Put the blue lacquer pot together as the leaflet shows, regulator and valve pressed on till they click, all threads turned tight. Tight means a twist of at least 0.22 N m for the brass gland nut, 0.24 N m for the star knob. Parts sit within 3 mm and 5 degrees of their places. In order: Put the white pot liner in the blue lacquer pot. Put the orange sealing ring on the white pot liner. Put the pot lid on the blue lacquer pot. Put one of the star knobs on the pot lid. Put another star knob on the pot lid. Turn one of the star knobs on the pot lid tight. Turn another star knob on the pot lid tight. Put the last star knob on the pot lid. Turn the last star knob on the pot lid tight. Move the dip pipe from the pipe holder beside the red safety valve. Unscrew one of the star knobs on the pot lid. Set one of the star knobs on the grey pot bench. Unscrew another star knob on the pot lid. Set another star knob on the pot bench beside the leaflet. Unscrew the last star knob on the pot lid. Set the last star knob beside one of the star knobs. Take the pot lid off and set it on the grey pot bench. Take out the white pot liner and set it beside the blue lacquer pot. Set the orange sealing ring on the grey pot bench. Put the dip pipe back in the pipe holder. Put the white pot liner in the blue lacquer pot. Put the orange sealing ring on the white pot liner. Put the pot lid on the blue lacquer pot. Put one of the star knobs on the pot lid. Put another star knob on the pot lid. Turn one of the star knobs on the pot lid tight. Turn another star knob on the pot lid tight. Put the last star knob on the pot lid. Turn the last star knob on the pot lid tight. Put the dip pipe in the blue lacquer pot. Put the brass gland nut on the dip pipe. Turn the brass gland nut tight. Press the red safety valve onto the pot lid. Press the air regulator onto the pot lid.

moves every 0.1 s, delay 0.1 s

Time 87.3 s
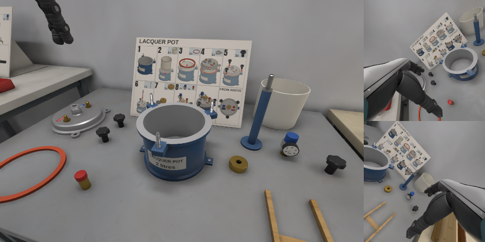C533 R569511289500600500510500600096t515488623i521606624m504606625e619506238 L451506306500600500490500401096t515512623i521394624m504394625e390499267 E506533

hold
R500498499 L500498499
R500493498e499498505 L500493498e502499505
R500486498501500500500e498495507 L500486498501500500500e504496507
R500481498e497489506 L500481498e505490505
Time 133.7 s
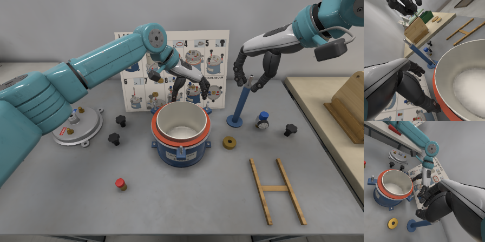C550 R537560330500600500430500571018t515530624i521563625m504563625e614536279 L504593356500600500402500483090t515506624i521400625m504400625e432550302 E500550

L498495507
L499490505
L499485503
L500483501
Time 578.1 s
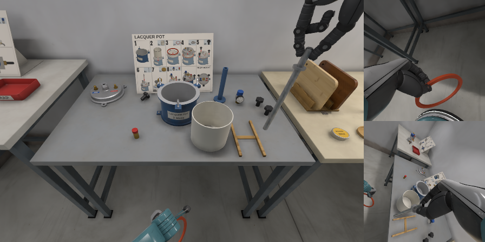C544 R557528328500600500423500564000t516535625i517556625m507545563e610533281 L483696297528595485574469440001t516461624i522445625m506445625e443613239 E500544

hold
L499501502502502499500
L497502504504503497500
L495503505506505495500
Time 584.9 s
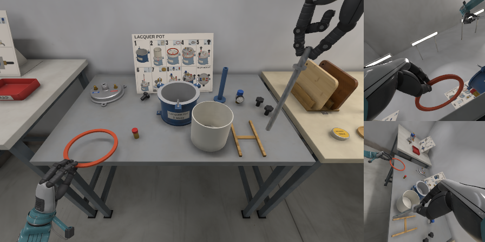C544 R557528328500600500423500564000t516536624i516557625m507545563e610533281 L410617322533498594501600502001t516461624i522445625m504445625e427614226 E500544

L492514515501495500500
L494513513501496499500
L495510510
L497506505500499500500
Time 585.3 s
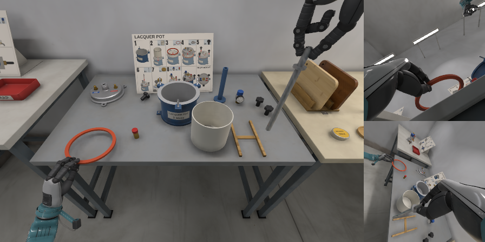C544 R557528328500600500423500564000t516536624i516557625m507545563e610533281 L408623328528496596501600503001t516461624i522445625m504445625e425613235 E500544

hold
hold
hold
L500501500
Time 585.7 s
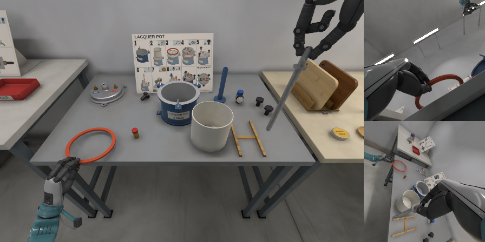C544 R557528328500600500423500564000t516536624i516557625m507545563e610533281 L407623328527497596501600503001t516461624i522445625m504445625e425613235 E500544

L500503500501500500500
L500505500
Rt500514495 L500506500501500500500
L500506500501500499500
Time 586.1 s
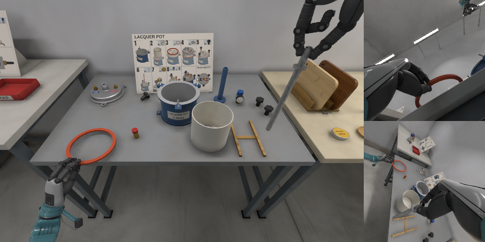C544 R557528328500600500423500564000t516536624i516557625m507545563e610533281 L407625328527496596501600504001t516461624i522445625m504445625e424612237 E500544

L500505500501500499500
L500505500502500500500
L500506500
L500506500501500500500
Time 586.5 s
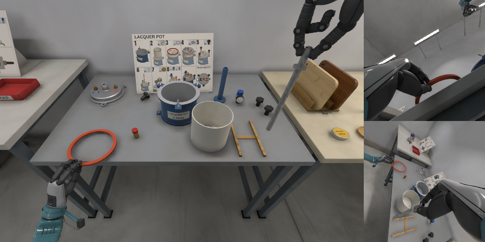C544 R557528328500600500423500564000t515536624i516557625m507545563e610533281 L407627328527494596502600506001t516461624i522445625m504445625e423611241 E500544

L500505500
L500505500501500500500
L500506500
L500505501501500499500
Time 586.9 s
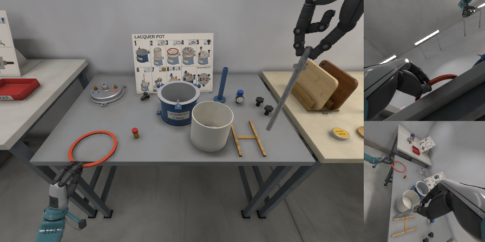C544 R557528328500600500423500564000t515536624i516557625m507545563e610533281 L407630328527492596502600508001t516461624i522445625m504445625e421610244 E500544

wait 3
Lt501485494i498510496m500505498
Lt500499500i500501500m500501500
Lt500501500i500499500m500499500
Lt500501500i501499500m500498500
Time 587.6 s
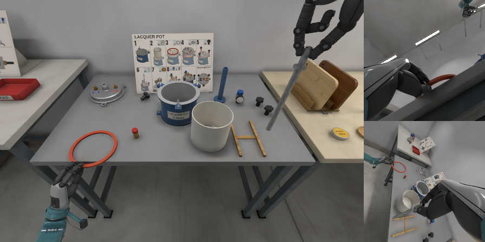C544 R557528328500600500423500564000t515536624i516557625m507545563e610533281 L407630328527492596502600508003t515462625i522444625m504444626e420610246 E500544

Lt500501499i500498499m500498499
Lt500502500i500498500m500497500
Lt500510500i500491500m500492500
Lt500513500i500487500m500489500
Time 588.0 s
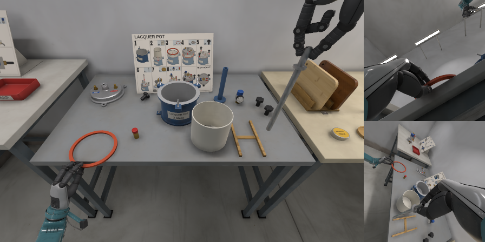C544 R557528328500600500423500564000t515536624i516557625m507545563e610533281 L407630328527492596503600508008t515464624i522441625m504441625e420610246 E500544

Lt500510500i499491500
hold
hold
hold
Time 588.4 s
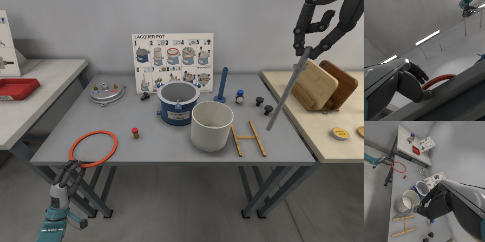C544 R557528328500600500423500564000t515536624i516557625m507545563e610533281 L407630328527492596503600508030t515476624i521431625m504431625e420610246 E500544

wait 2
L500500499
L499500498
L499500496
L498500493
L497500490
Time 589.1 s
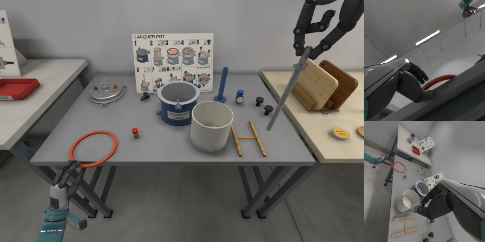C544 R557528328500600500423500564000t515536624i516557625m507545563e610533281 L407630327527492596503600508030t515476624i521431625m504431625e420610244 E500544

L496500488
L497500487
L497500486
L498498487498501501500
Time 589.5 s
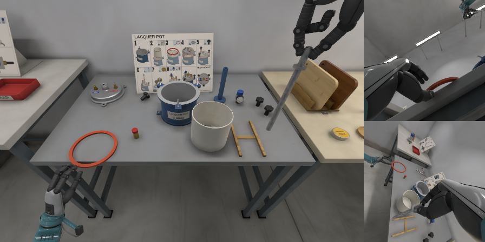C544 R557528328500600500423500564000t515536624i516557625m507545563e610533281 L406630322527492596503600508030t515476624i521431625m504431625e421612239 E500544

L500496489496503503500e501504474
L504493491493504504500e501503469
L508490493490506506500
L511486493488507507500
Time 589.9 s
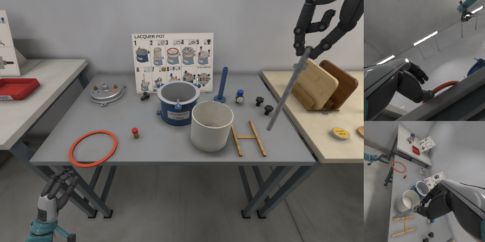C544 R557528328500600500423500564000t515536624i516557625m507545563e610533281 L406629317532501595498600500030t515476624i521431625m504431625e422613226 E500544

L511485493486508508500
L512485493485508508500
L512485494486508508500
L512484494486508508500
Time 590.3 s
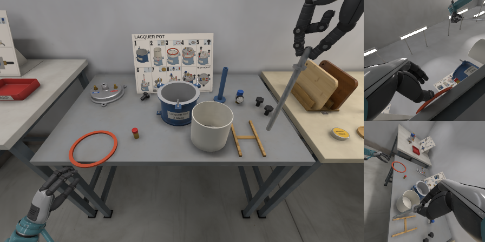C544 R557528328500600500423500564000t515536624i516557625m507545563e610533281 L412623315541525588485597480030t515476624i521431625m504431625e419610212 E500544

L512484494486509508500
L512484494486509508500
L513485494485509509500e464479482
L514483496485508509500e459475487
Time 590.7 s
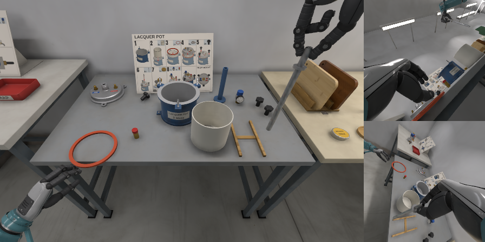C544 R557528328500600500423500564000t515536624i516557625m507545563e610533281 L417618312547547575470588463030t515476624i521431625m504431625e407603203 E500544

L516481499486508509500e456472495
L519477503486508509500e451467506
L522473508486509509500e444459518
L526468513487508509500e440449534
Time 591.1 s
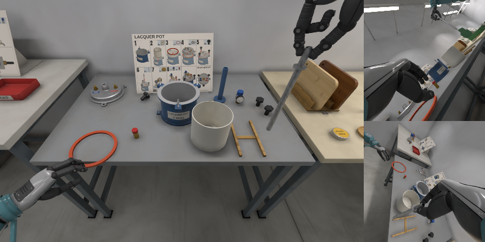C544 R557528328500600500423500564000t515536624i516557625m507545563e610533281 L426608312546571554451571449030t515476624i521431625m504431625e385589205 E500544

L529464518488507509500e442437550
L529466519491506508500e454434556
L523471518494505506500
L518476516496503505500e486463540
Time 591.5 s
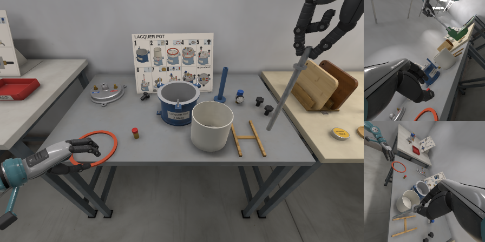C544 R557528328501600500423500564000t515536624i516557625m507545563e610533281 L437596318541582539439557445030t515476624i521431625m504431625e366563226 E500544

L516477516496502504500e497485533
L518475518496503504500
L520473519495503505500
L523471521495503506500
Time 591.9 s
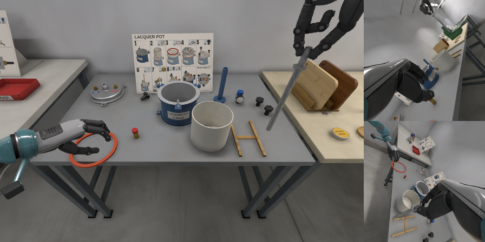C544 R557528328501600500423501564000t515536624i516557625m507545563e610533281 L445586325536588531432548444030t515476624i521431625m504431625e367563241 E500544

L525466522494503507500
L526460519493503508500
L524455514491502510500
L518453503490501512500
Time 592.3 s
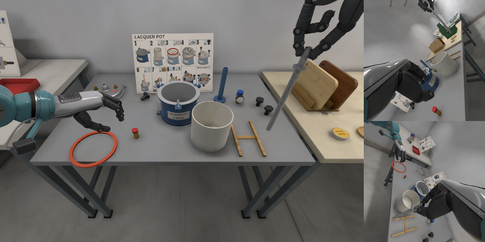C544 R557528328501600500423501564000t515536624i516557625m507545563e610533281 L454573332528593522426536443030t515476624i521431625m504431625e378566265 E500544

L510453491489499514500
L502458481489497514500
L497465475490496512500
L494474476492496509500
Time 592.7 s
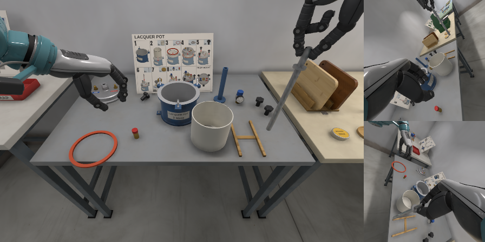C544 R557528328501600500423501564000t515536624i516557625m507545563e610533281 L456555327509599507423512438030t515476624i521431625m504430625e385552280 E500544

L494483481494497507500
L496490488497498504500
L498496495499499502500
hold
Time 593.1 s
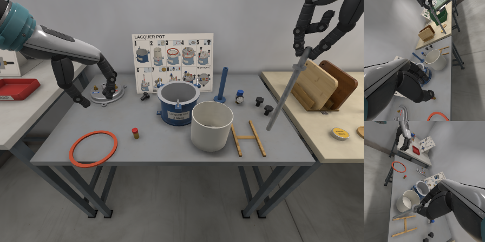C544 R557528328500600500423500564000t515536624i516557625m507545563e610533281 L454548319500600501425501434030t515476624i521431625m504430625e386547281 E500544

hold
hold
hold
B501500500
B502500500
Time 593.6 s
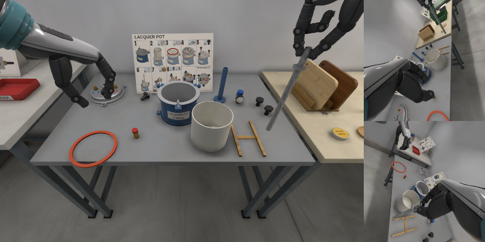C544 R557528328500600500423500564000t515536624i516557625m507545563e610533281 L454548319500600500425500434030t515476624i521431625m504430625e386547281 E500544

B503500500
B503500500
B504500500
B505500500
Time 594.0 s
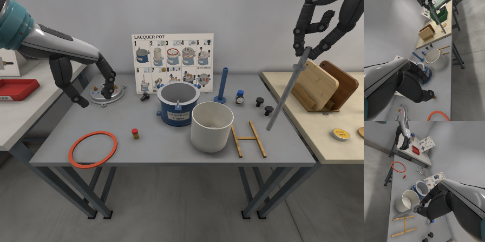C544 R557528328500600500423500564000t515536624i516557625m507545563e610533281 L454548319500600500425500434030t515476624i521431625m504430625e386547281 E500544

B507500500
B508500500
B508500500
B508500500
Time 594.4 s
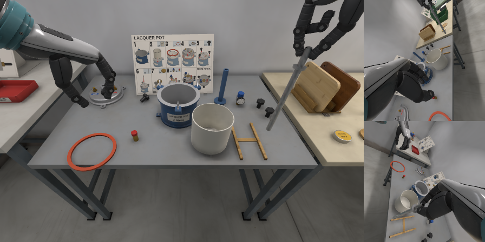C544 R557528328500600500423500564000t515536624i516557625m507545563e610533281 L454548319500600500425500434030t515476624i521431625m504430625e386547282 E500544

B509499500
B510499500
B511500500
B512500500
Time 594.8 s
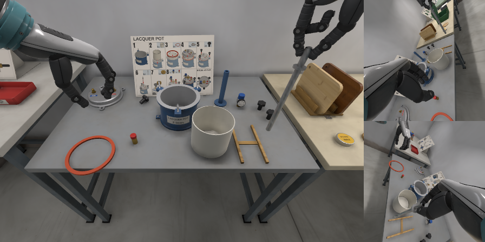C544 R557528328500600500423500564000t515536624i516557625m507545563e610533282 L454548319500600500425500434030t515476624i521431625m504430625e385547282 E500544

B513500500
B513500500
B514500500
B514500500
